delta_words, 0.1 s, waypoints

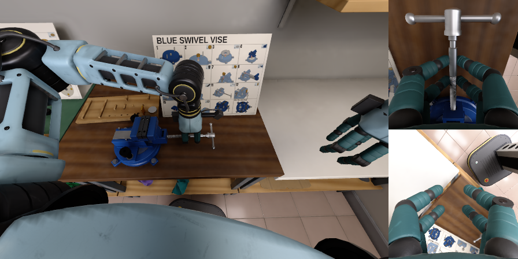R 337 275 134, 0 100 0, -73 0 -69, 29, tips 19 -23 131, 19 23 131, -19 22 131, -19 -22 131. L -9 390 236, 3 100 2, 1 2 -100, 6, tips 19 11 131, 19 -11 131, -19 -11 130, -19 11 130. Base. Camera 455, 0 83 56, 100 0 0

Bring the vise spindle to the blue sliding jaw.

R right 0 close 1t500499500i500500500m500499500r500500500 L left 3 up 1 tipnear 1 close 6t500487495i500519491m500518491r500485493 B500500500
